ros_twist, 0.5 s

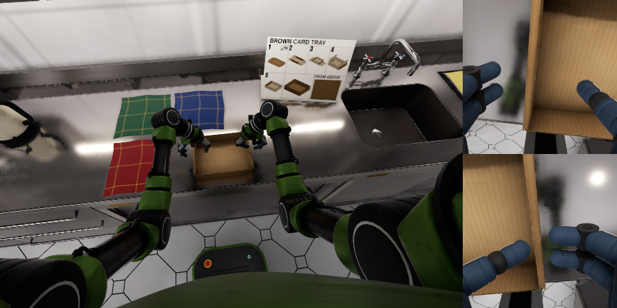R 553 -164 80, 0 -3 -100, -1 -100 3, 16, tips 0 -17 129, 12 16 130, -12 16 130. L 562 77 90, 0 3 -100, 0 -100 -3, 73, tips 0 46 146, 12 -45 147, -12 -44 147. Base. Camera 99 -10 873, 48 -7 -88, -15 -99 0

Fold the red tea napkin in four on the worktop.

right_twist: {linear: {x: 0.001, y: 0.004, z: 0.030}, angular: {x: 0.02, y: 0.00, z: 0.00}}
right_gripper: {position: 0.017}
right_thumb: {thumb_x: 0.000, thumb_y: 0.000, thumb_z: 0.000}
right_index: {index_x: 0.000, index_y: 0.000, index_z: 0.000}
right_middle: {middle_x: 0.000, middle_y: 0.000, middle_z: 0.000}
left_twist: {linear: {x: 0.008, y: 0.023, z: 0.016}, angular: {x: 0.01, y: -0.03, z: 0.00}}
left_gripper: {position: 0.048}
left_thumb: {thumb_x: 0.000, thumb_y: -0.018, thumb_z: -0.001}
left_index: {index_x: 0.000, index_y: 0.017, index_z: -0.001}
left_middle: {middle_x: 0.000, middle_y: 0.016, middle_z: -0.001}
cmd_vel: {linear: {x: 0.000, y: 0.000}, angular: {z: 0.000}}
